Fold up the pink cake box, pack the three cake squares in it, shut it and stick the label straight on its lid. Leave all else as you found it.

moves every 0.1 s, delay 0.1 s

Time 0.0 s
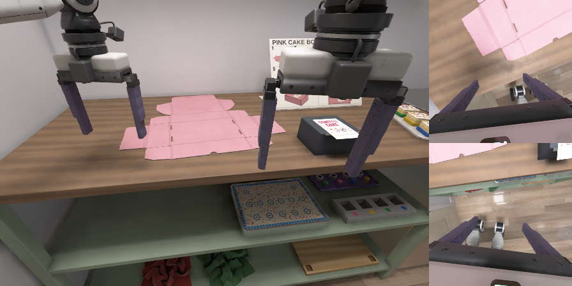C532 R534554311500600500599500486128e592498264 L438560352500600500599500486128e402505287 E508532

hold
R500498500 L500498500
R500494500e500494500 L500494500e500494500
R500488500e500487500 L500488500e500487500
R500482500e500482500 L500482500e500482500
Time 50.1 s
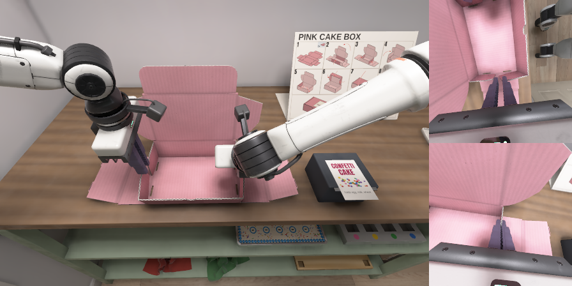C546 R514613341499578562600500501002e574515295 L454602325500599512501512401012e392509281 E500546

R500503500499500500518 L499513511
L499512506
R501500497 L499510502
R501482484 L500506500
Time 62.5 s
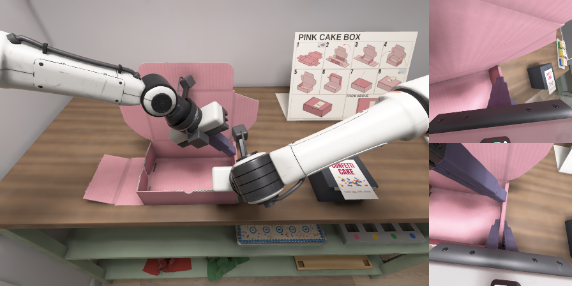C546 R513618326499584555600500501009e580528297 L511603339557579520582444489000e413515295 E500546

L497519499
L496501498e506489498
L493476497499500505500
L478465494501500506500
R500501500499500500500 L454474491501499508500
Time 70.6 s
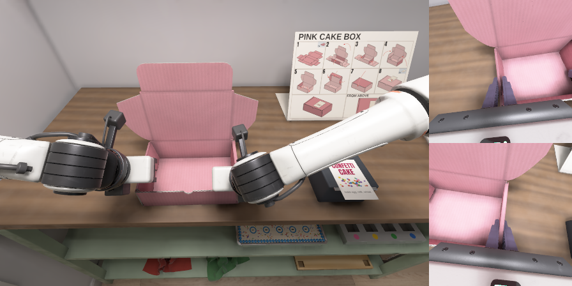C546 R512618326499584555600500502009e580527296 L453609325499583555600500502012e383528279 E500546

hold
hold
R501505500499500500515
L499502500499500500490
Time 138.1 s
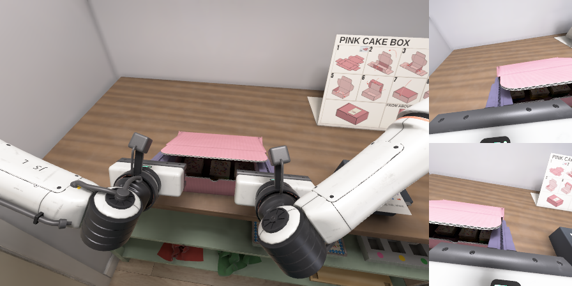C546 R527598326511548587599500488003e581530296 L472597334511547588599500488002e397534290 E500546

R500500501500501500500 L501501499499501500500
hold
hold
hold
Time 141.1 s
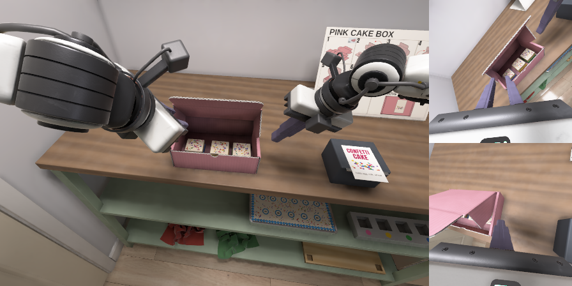C546 R538596345466589531593537494000e615527273 L479569333514571569565546439030e399497278 E500546

R486521510484495510500 L526482503502521523500
R493514505492497506500 L527482503502522523500
R498504501 L526484504502521523500
L523491507501519520500
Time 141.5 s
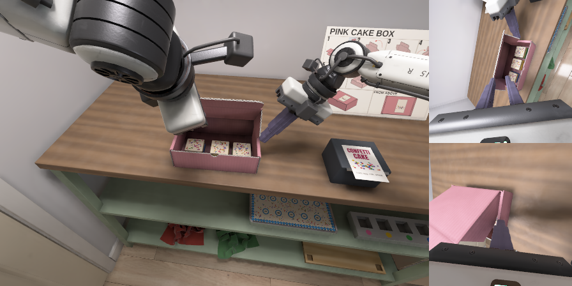C546 R532602349450587505586550490000e606535283 L491562334511574567523563426030e413488278 E500546

L519497510501515515500
L510500508501508508500
hold
hold
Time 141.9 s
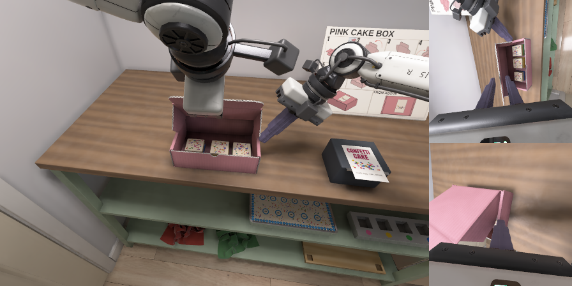C546 R532602349450586505586550490000e606535283 L498559337508575566493566425030e423487280 E500546

L499500500500500500500
hold
hold
R499503500 L499505501501500500500
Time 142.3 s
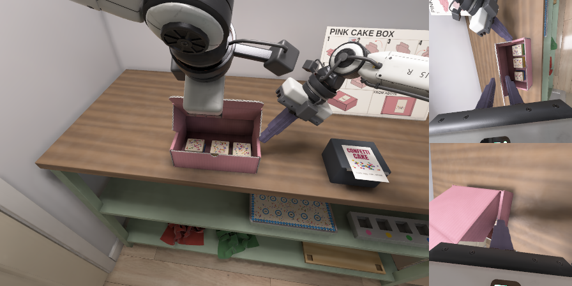C546 R532602349450586506586550490000e606535283 L498559337507575566491566426030e423487280 E500546

R499507500 L499510505e502501502
R499509500 L500517513501500500500
R499508500 L502521519501500500471
R499509500 L502519516
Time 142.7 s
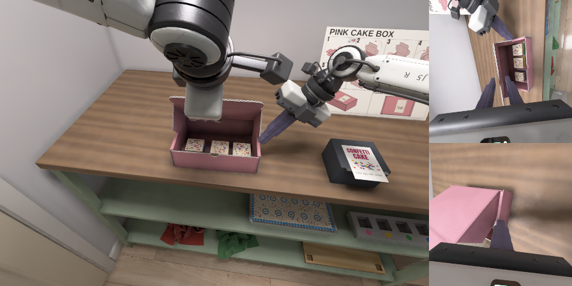C546 R532604350450586506586551490000e606536283 L498564340507574567491567427030e424488282 E500546

L501512511501500499500
L500505506507500499500
L499503502513500499500
L499502500516500499500
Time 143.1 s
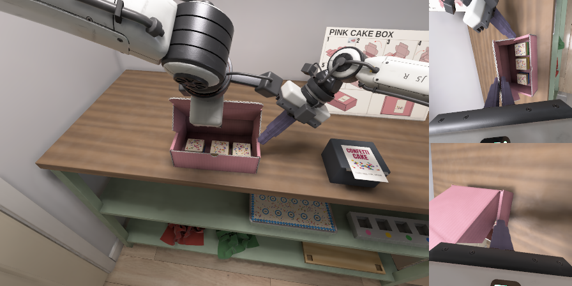C546 R532604350449586506585551490000e606536283 L499569345508571570492571430002e426492285 E500546

L499502502516500498500
L500501502516500498500e516502504
L500502502516500499500
L500501503516500499500
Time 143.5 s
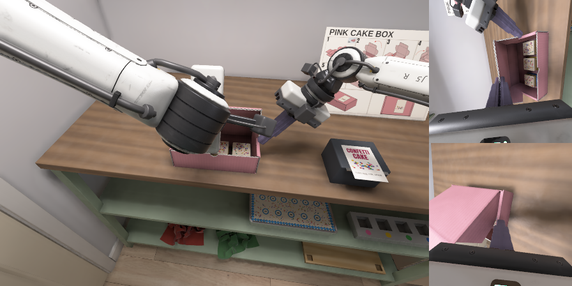C546 R532604350449586506585551490000e606536283 L499570344510552585494585448002e430492286 E500546

L500501503517499499500
L501501504517499499500
L501501504517499499500
L501502504517499498500
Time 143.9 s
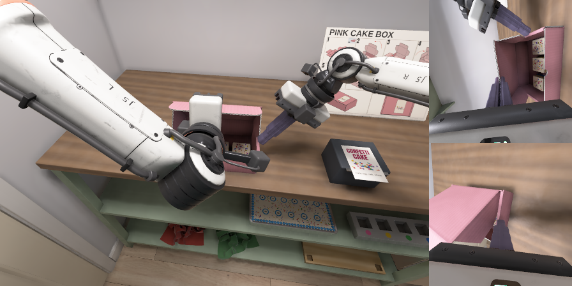C546 R532604350449586506585551490000e606536283 L499571345511530595497596471002e439498290 E500546

L500502504517499498500e528522508
L501502505516499499500e527523507
L501501505515499499540e518527508
L500501503510499499540e509520506
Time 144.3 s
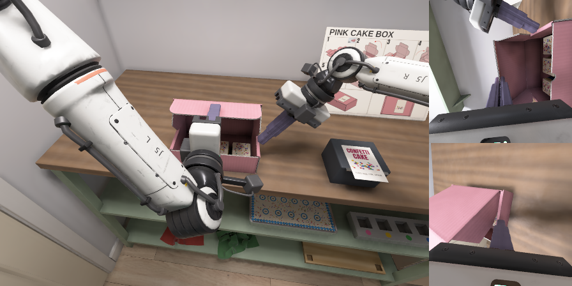C546 R532604350449586506585551490000e606536283 L499572346512505599499600495002e450507294 E500546

L500500503504499499540
L501499502501499500540
L500500502500499500540
L500502502499499500540
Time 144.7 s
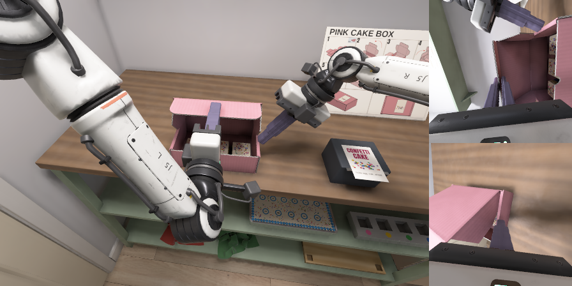C546 R532604350449586506585551490000e606536283 L499571346512496599501600504019e452512295 E500546

L499501502500499500538
hold
L500501501
hold
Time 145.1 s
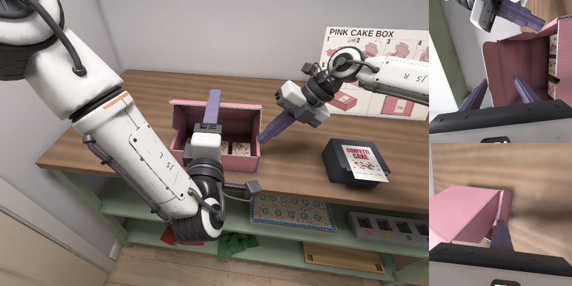C546 R532604350449586506585551490000e606536283 L499571346511496599501600504076e452512296 E500546

hold
hold
L500501501
hold
L500501502
hold
L500501502
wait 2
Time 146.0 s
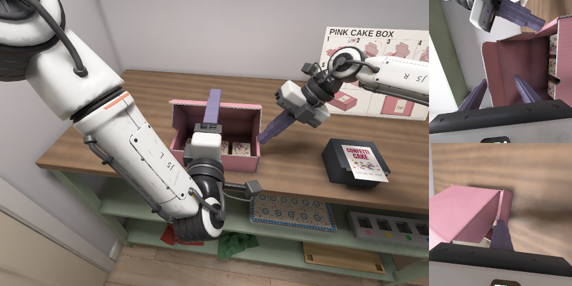C546 R532604350449586506585551490000e606536283 L499572347511496599501600504078e452512296 E500546

L498498489495500501500
L497495478490500501500
L498491485486500501500
L499489498484500502500
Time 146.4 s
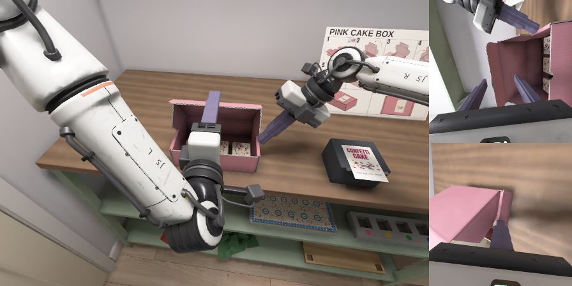C546 R532604350449586506585551490000e606536283 L498570341511506599499600494078e449509295 E500546

L499488504484500502500e470470487
L500488504484500502500e471473486
L501488504483500502500e471477485
L500488504483500501500e472481485
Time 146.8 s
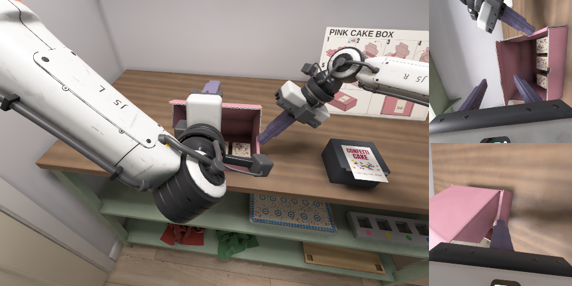C546 R532604350449586506585551490000e606536283 L498566341510527596496596473078e436497290 E500546

L500487503483500501500
L500487503483500502500
L500487503483500502500
L500488503484500501500
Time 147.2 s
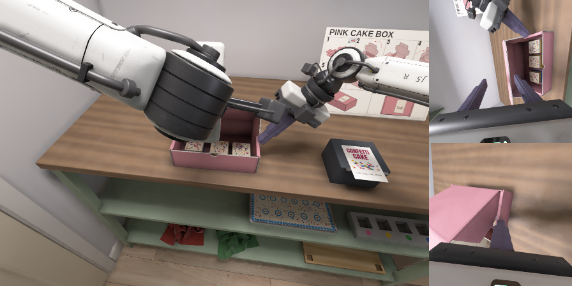C546 R532604350449586506585551490000e606536283 L498559342509554584494584446078e426490284 E500546

L500487502484500501500
L500489503484500501500
L501500508490500501500
L501512513e505505506
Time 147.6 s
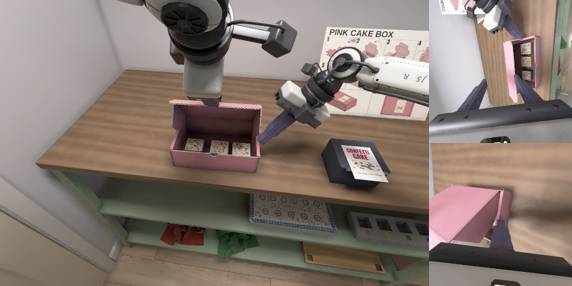C546 R532604350449586506585551490000e606536283 L498553343508572569493569428078e421488282 E500546

L501514512
L501509507501500500500
L500509502
L500513501502500500500
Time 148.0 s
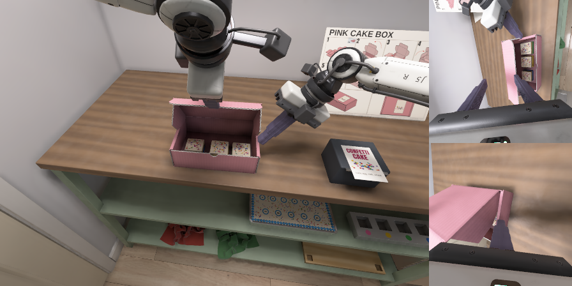C546 R532604350449586506585551490000e606536283 L499558347507573568492569428078e423490284 E500546

L500516500
L499519499
L499522499501500500500
L500525499
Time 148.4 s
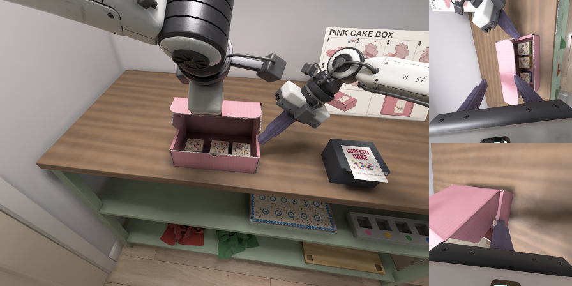C546 R532604350449586506585551490000e606536283 L498564346508572569492570429078e423492285 E500546

L500531500501500500500e507509507
L500536500e508511509
L500534501
L500527502
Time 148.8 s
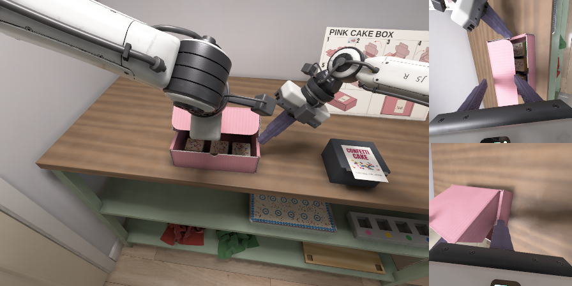C546 R532604350449586506585551490000e606536283 L498577345508571570492570429078e426496288 E500546

L500517502
hold
hold
hold
L499508501500500500482
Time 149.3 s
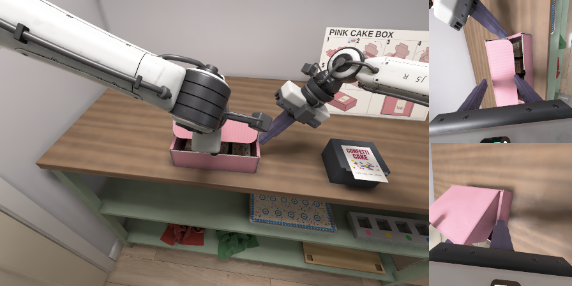C546 R532604350449586506585551490000e606536283 L498583345508571570492570430078e427500291 E500546

L499514501
L499518502500501500500
L499518503
L500512503501500500477
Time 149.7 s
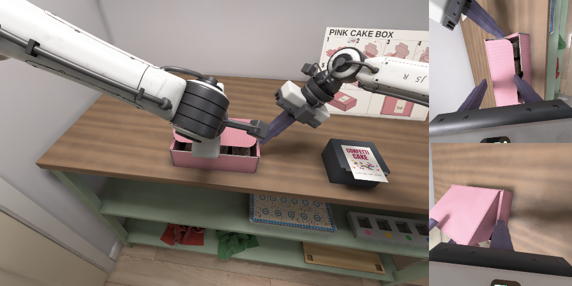C546 R532604350449586506585551490000e606536283 L498587344509571570492570429071e427502292 E500546

hold
hold
L500503503
L500508503
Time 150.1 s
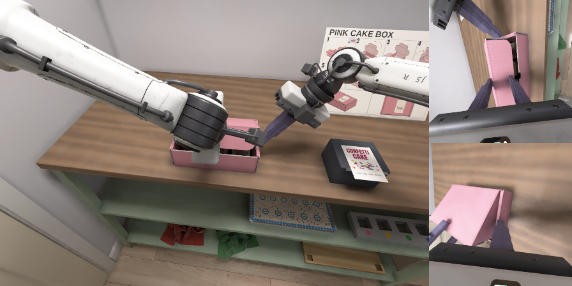C546 R532604350449586506585551491000e606536283 L498590344509571570492571430048e428504293 E500546

L500514503e505505503
L499515502
L500513500
L500511499
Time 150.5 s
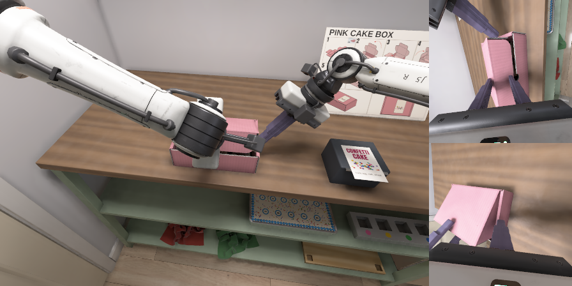C546 R532604350449586507585551490000e606536283 L498593345509571570492571430048e429505294 E500546

L499509498
L499508493
L498508489
L499512489
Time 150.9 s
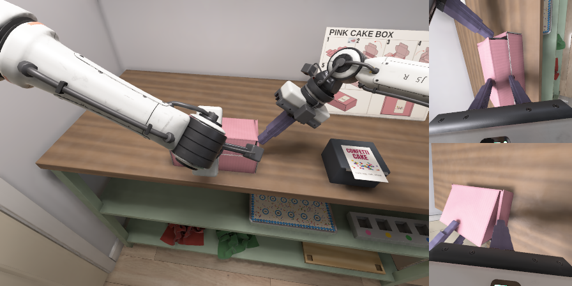C546 R532604350449586507585551491000e606536283 L498597342508570571492571430048e430507295 E500546

R501508499 L500516492
L500518495
L500518498
L500515500
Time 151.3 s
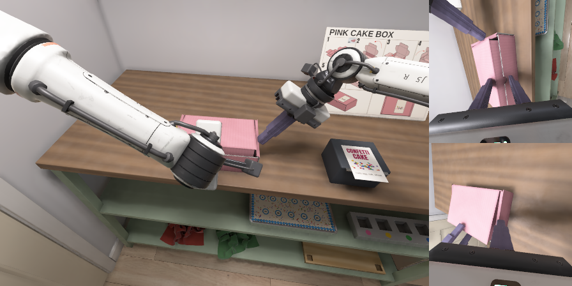C546 R532604350449586506585551490000e606536283 L498603339509570571492571430048e431511297 E500546

L500513500
L500510501e505503501
R502505499499501498500 L500509501e504502501
R511490498500508500500 Le501502501
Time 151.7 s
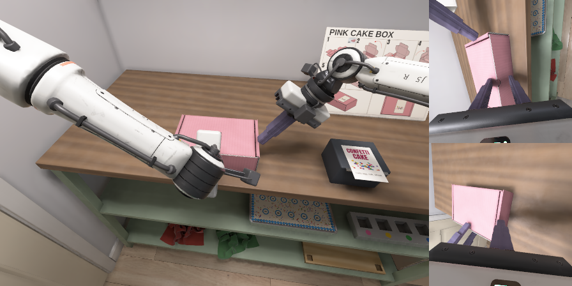C546 R532604350449586506585551490000e606536283 L498608338509570571492571430048e433514298 E500546

R520475498502516502500 L498501501498499499500
R520470499504523504500 L489484504496494496500
R515478499505527505536 L477468509493488491500
R512483500505528505500 L468471512490482486500
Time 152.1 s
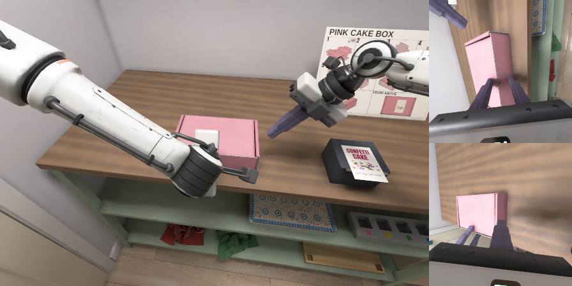C546 R538596349450584520580554473000e614532274 L495606339508571570496570429048e430513297 E500546

R511486500505528506500 L462484514488479483460e452495485
R511489500505529506500 L459491515488477482460e453501484
R511490499505529506500 L459492515488477482460e456505483
R511489499505528506500 L460492514487477482465e460507483
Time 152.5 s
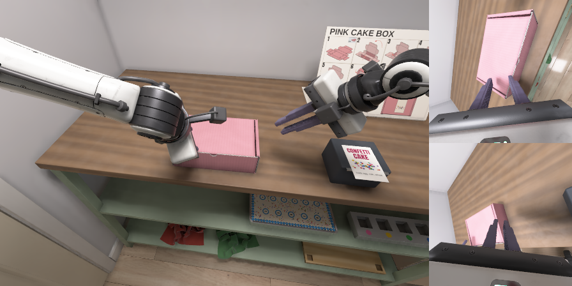C546 R543590349458577547558563448027e623529262 L480597345507581559534553423035e409509290 E500546

R512489499504529506500 L460493514487477482500e464510483
R512489499505529506500 L460493515488477482500e468511483
R512490499505527506500 L460493515488477482500e472511483
R508494499503517504500 L461491515488477482500
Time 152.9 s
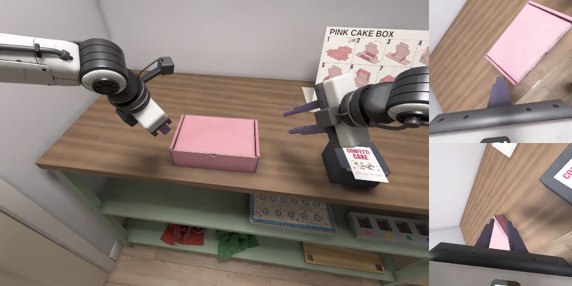C546 R548585348476570568526572435036e625529259 L462593351512588545571524434000e393513283 E500546

L462491515488477483500
R500500501500501500500 L461491515488477483500
L461491515488477482500
L462491515488477482500
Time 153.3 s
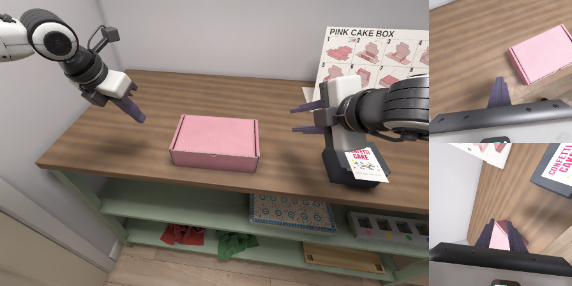C546 R550583347485567573514574434036e624529260 L447590357521591535590495458000e383519277 E500546

L462491516488477482500e495507497
L462490516488477482500
L465490515489479484500
L479495509493487490500
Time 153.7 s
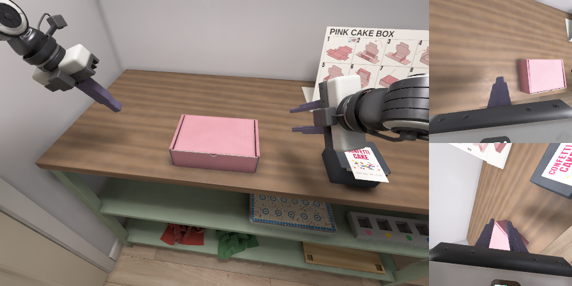C546 R550583348485567572514574434036e624529260 L428585365538589527592461500000e380523275 E500546

L493498504
hold
L501500500500500501500
hold
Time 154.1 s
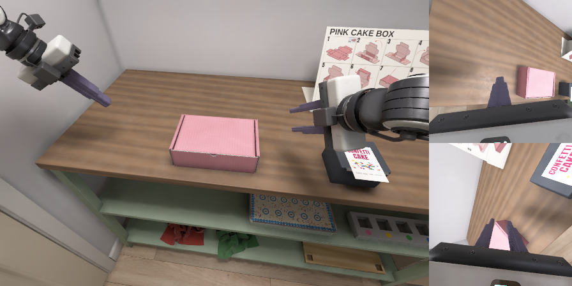C546 R550583348485567572514574434036e624529260 L423583368543587526587453513000e381524276 E500546

B500500499
B497500491
B492500476
R502500499 B486501459
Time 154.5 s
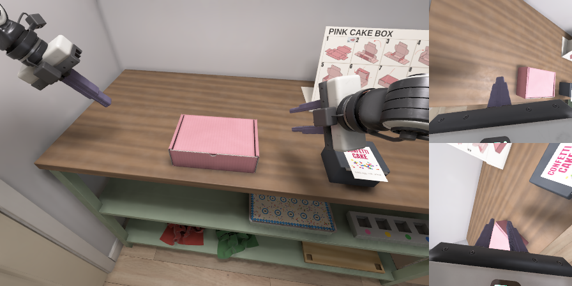C546 R550583347485567572514574434036e624529260 L423583367542587526588454513000e381524276 E500546

L502499500 B481501445
L502499500 B478501437
B477501435
L500500500 B478501437
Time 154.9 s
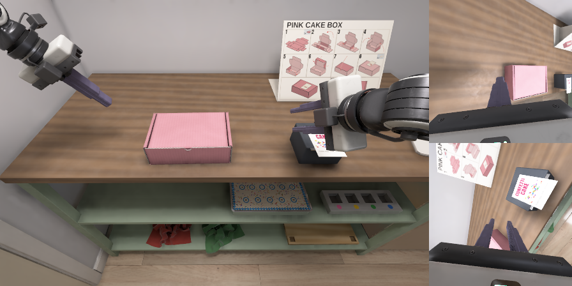C546 R551583348485567572514574434036e625529260 L423583368542587526588454513000e381524276 E500546

B481501444
R500500500 B485501456
B490501472
R498500501 L498501500 B496500488
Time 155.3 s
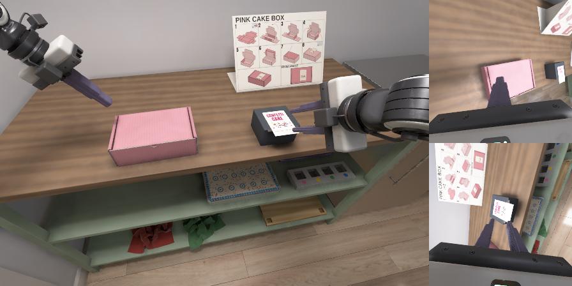C546 R550583348484567573514574434036e624529260 L423583368542587526588454513000e381524277 E500546

L497501500
hold
L500500500
hold
